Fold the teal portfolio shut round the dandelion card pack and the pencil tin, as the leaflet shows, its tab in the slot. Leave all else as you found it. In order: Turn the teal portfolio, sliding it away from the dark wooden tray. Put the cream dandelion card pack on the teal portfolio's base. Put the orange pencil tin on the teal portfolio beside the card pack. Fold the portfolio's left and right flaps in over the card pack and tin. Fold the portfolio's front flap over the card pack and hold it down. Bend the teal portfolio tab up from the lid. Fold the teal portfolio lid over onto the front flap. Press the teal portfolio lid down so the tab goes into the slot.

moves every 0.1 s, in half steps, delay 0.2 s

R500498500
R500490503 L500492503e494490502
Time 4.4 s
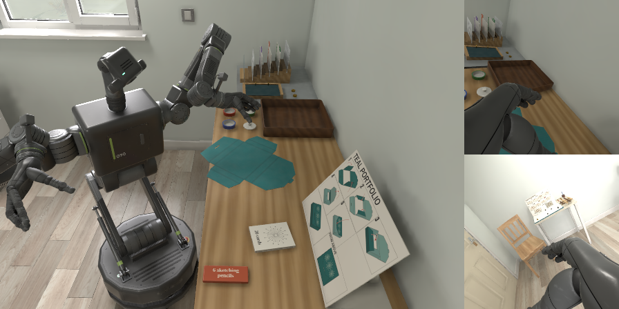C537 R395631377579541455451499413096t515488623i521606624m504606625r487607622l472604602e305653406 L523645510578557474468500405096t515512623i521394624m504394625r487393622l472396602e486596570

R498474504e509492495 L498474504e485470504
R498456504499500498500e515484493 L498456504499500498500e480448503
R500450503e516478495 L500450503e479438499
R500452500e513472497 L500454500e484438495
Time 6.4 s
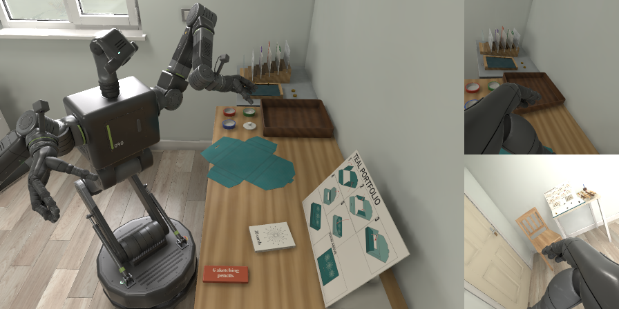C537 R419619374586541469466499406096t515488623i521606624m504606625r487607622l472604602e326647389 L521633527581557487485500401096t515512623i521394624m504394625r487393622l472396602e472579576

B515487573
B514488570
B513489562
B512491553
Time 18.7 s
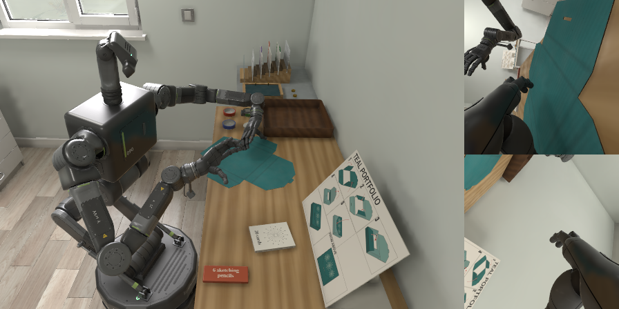C537 R507669461593489466532483593096t515464606i521630607m504630608r487631605l469625583e414702390 L532716556536580451567514573096t515536606i521370607m504370608r487369605l470377586e460676610

R501584610537504565500e553526618
R496580619534500564500e549516619
R489572627526498560500e553496608
R483564632521494557500e572462581
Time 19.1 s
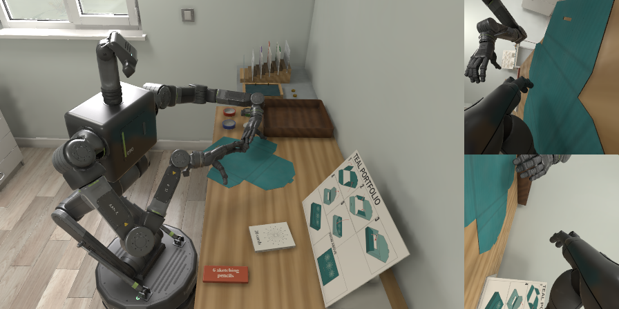C537 R509689481585540466546476586096t515464606i521630607m504630608r487631605l469625583e425709412 L532716556536580451567514573096t515536606i521370607m504370608r487369605l470377586e460676610

R476556637516492553500e592428558
R474554626512490549500e589416547
R483550579508494530500e558436523
R492548529504498512500e528464496
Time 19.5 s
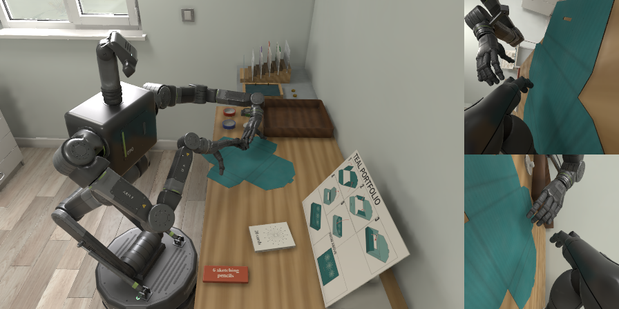C537 R504703509563573476551483584096t515464606i521630607m504630608r487631605l469625583e439703429 L532716556536580451567514573096t515536606i521370607m504370608r487369605l470377586e460676610

R498548501e511482481
R499544496e508488484
R500528497e505492491
Re503496498
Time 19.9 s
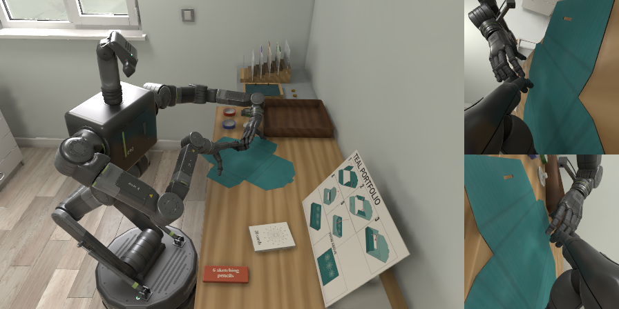C537 R503713517557580479551486585096t515464606i521630607m504630608r487631605l469625583e447693431 L532716556536580451567514573096t515536606i521370607m504370608r487369605l470377586e460676610

hold
hold
hold
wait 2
R498496497
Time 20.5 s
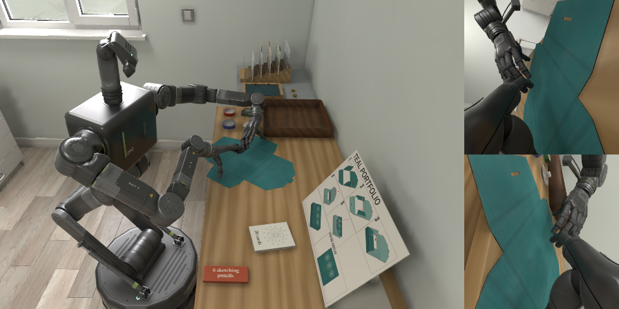C537 R503716516557580479551486585096t515464606i521630607m504630608r487631605l469625583e448692429 L532716556536580451567514573096t515536606i521370607m504370608r487369605l470377586e460676610

hold
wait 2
R499506498 L499506498
R499514498 L502516499
R500520497 L503520498
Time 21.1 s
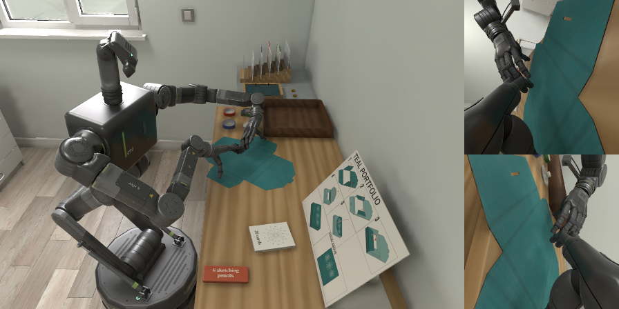C537 R503716516557580479551486585096t515464606i521630607m504630608r487631605l469625583e448692429 L532716556536580451567514573096t515536606i521370607m504370608r487369605l470377586e460676610

R502520493501500502500 L500518493
R508512468502500503500 L495512474502490503500
R515506438503500508500 L490508455504480505500
R524504416506500508500 L486506440503474508500
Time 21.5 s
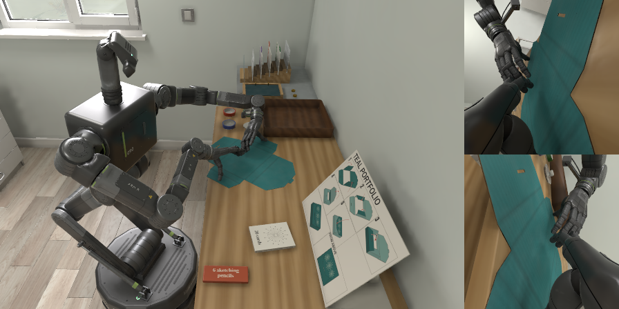C537 R503720516557580479551486585096t514463606i521630607m504630608r487631605l469625583e447694429 L533720556536580452567514573096t514537605i521370607m504370608r487369605l470377586e460678609

R526504412507500510500t503500500 L484504437503470508500t505499502e480492513
R529502410507502510500 L483502435503466510500t506499502e483486513
R533502409509502511500t504500500 L481504436501462512500e485484514
R536502412511500511500 L481504439501460512500t507499502
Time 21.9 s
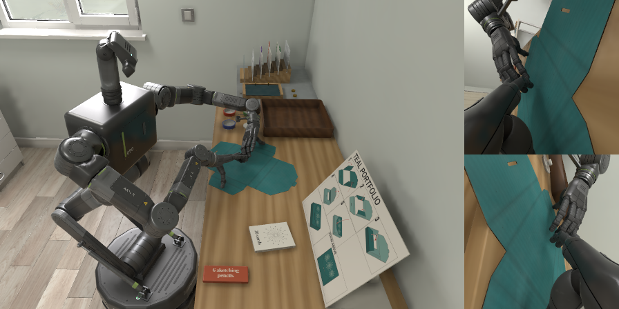C537 R506720503552583481552487585096t513463606i521630607m504630608r487631605l469625583e445692417 L531720546542582461553512584096t511537605i521370607m504370608r487369605l470377586e456677611

R538504415510500513500t503501501 L478504441501458512500t508499502
R540504424510500513500 L478504449499458511500
R540504434510500513500 L479504456497456512500t509499501
R540504447511500511500 L479504466497458512500
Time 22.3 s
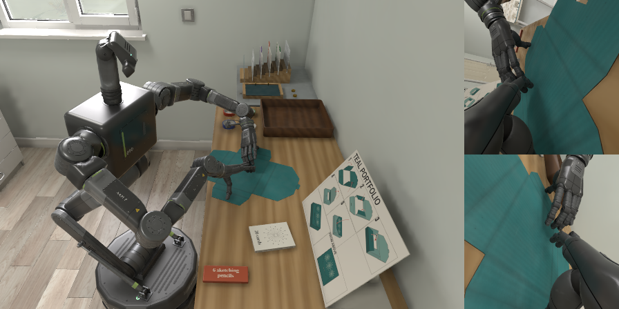C537 R512720487545588485554487583096t515463605i521630607m504630608r487631605l469625583e442687404 L528720535545586477528511595096t512536606i521370607m504370608r487369605l470377586e455671614

R538504458510500510500 L479504473497460512500t510499501
R536504468510500510500t500502502 L480504480496462511500t510499501
R533504477509500508500 L481504485495466509500
R526504485508500507500t499502503 L483504491493472508500t510499502
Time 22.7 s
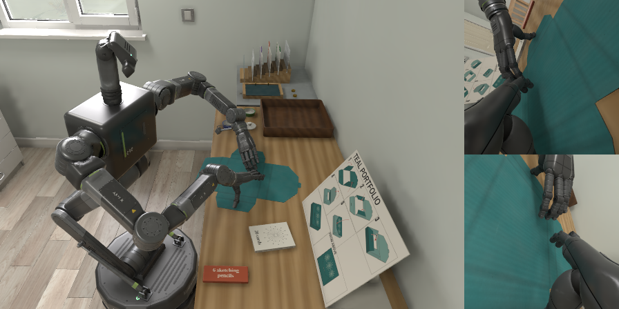C537 R520720476536593490555488582096t517463605i521630607m504630608r487631605l469625583e443682399 L524721529544589491499511599096t513537606i521370607m504370608r487369605l470377585e457664615

R523504490506500505500e508490504 L486504495493476508500t509498502
R515502493t498503503e506492501 L489506496494484505500t510498502
R509500495504498499500 L491504495497490502500
R505488496 L492490493497494502500
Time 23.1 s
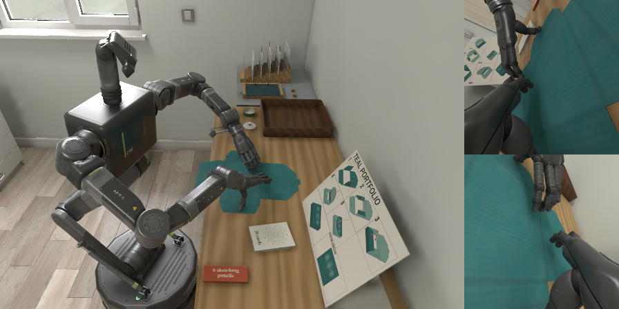C537 R525720473530595493557488582096t516463606i521630607m504630608r487631605l469625583e445679400 L522720528541591498479511597096t514537606i521370607m504370608r487369605l470376585e456666616

R502474496 L495476494
R499474498 L498478497
Rt500499499 Lt497500500
Rt500498498 Lt493501499
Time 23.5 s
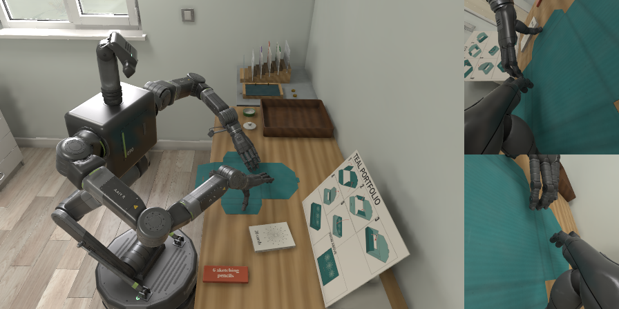C537 R526718473530595494556488582096t515465608i521630607m504630608r487631605l469625583e445677399 L521718528539592499475512596096t522536607i521370607m504370608r487369605l470376585e455666616

Lt492501499
hold
R493488488499496498500 L502488486
R486470465498492497500 L505472461500500503500e519554473
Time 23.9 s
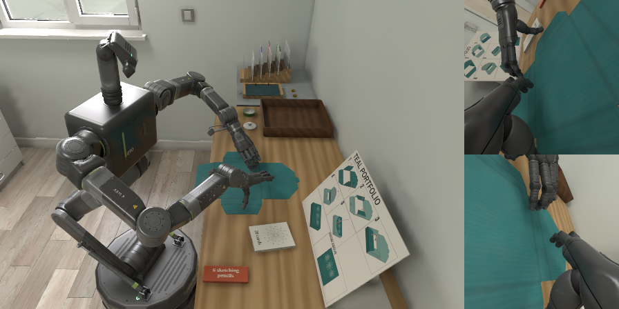C537 R526717473530595495556487582096t515464607i521630607m504630608r487631605l469625583e445677399 L521717528539592498475513596096t517536607i521370607m504370608r487369605l470376585e455665616

R480456445496490495500 L508458438501502504500e536576455
R474456427495488491500 L511460419500504507500e556588432
R466466407494484489500 L517468401502504509500
R460476389491480489500 L521476383500504510500
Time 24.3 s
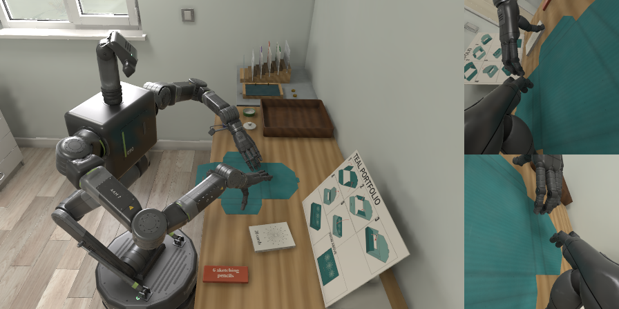C537 R524712467532594495552487584096t515464606i521630607m504630608r487631605l469625583e443674393 L522713521538593498475512596096t515536607i521370607m504370608r487369605l470376585e459674611

R457482379490478487500 L521480370502504509500
R454488374489478486500 L521486363500504510500
R452488373489478486500 L522488362500504510500
R452490373490476487500 L522492365501504512500
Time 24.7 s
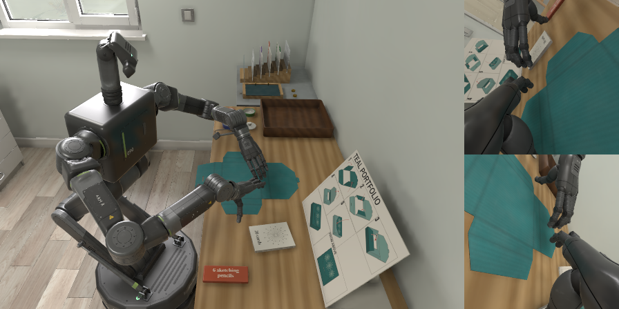C537 R517707446541591494539488591096t515464606i521630607m504630608r487631605l469625583e430670378 L526709499531595498477509597096t515536607i521370607m504370608r487369605l470376585e475690589

R454490371490476487500e412486454 L522492365501506512500
R456490370489476486500e418486462 L522492365500506510500
R455490373489478486500e422490471 L523492366500504510500
R456492377489478486500e434494480 L523494366500504510500
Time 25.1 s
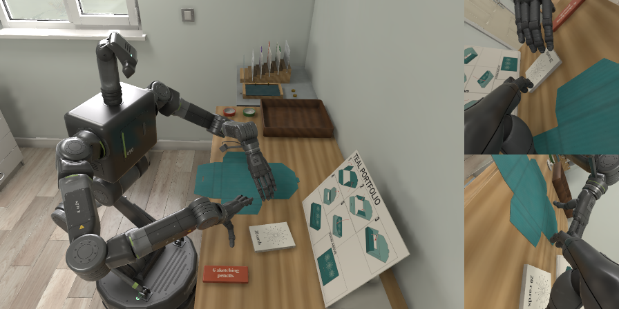C537 R508705420550586496523491597096t515464606i521630607m504630608r487631605l469625583e411668367 L530707471522597499479506598096t515536607i521370607m504370608r487369605l470376585e489693560

R458496383490478487500e443494486 L525492365500504510500
R468512409491482489500 L522496372500504510500
R481534446 L523500382499504508500
R493540480496496498500 L519514410498502507500
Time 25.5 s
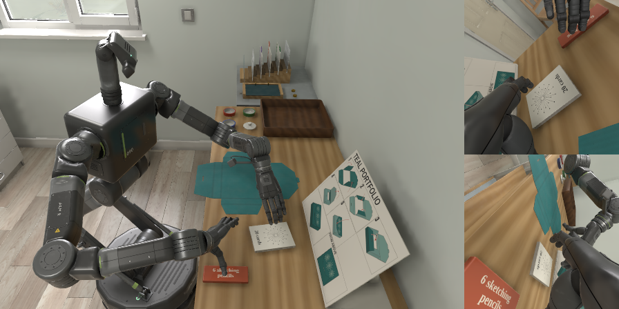C537 R500703395559581499507497600096t515464606i521630607m504630608r487631605l469625583e397666362 L534706443514599500482503598096t515536607i521370607m504370608r487369605l470376585e494687532

R498522497 L512532450
R500504503 L506538485
L503524500497500500500
hold
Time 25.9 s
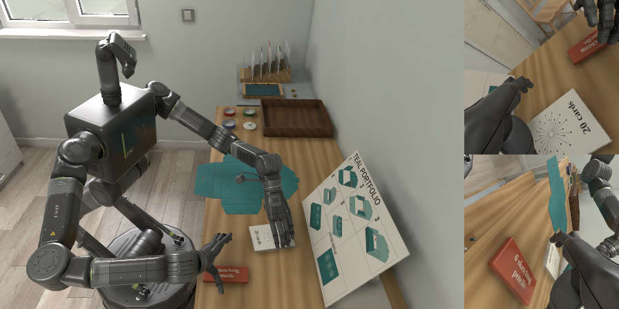C537 R497710387562579500502499600096t515464606i521630607m504630608r487631605l469625583e394668362 L538709424509600500484501599096t515536607i521370607m504370608r487369605l470376585e493678513

hold
R498498501
hold
hold
